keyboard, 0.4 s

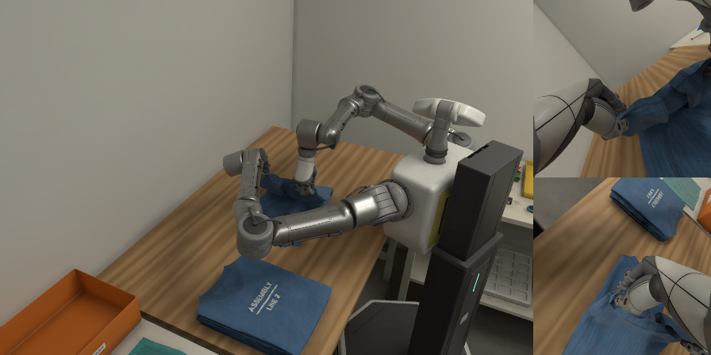R 158 921 1377, 24 87 43, -41 49 -77, 0, tips 18 47 133, 24 61 135, 6 60 134, -11 56 131. L -18 922 1463, 16 92 35, -38 38 -84, 3, tips 18 -45 132, 25 -64 136, 7 -63 135, -11 -58 132. Base. Camera 1073, 0 54 84, 100 1 0

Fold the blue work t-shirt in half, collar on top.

R> a10 f21 s19 i2 l1 thumb 0 1 -1 L> a10 f21 s19 i1 l1 x3
